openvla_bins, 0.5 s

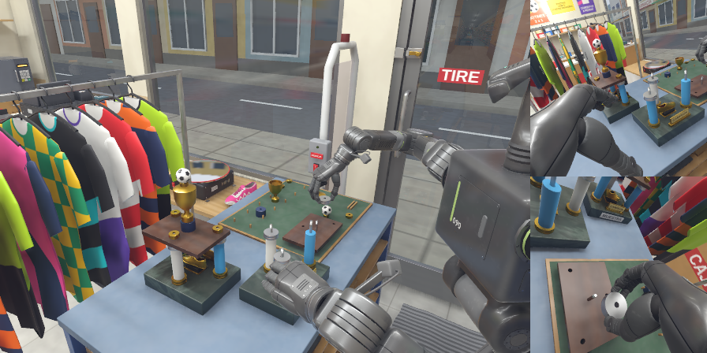R 202 73 1207, 0 91 41, -97 9 -20, 33, tips 15 23 124, 24 70 125, 7 70 125, -11 43 56, -22 42 51. L 71 218 665, 8 53 85, 65 61 -44, 96, tips 15 12 123, 21 -106 124, 4 -106 125, -13 -107 122, -28 -104 102. Base. Camera 1606, 0 -91 -40

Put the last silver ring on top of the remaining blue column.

98 129 42 128 130 129 48 128 128 128 128 128 128 128 128 128 128 128 128 128 128 128 127 128 128 128 128 128 255 128 128 128 128 128 128 128 128 128 128 128 128 128 128 128 128 128 128
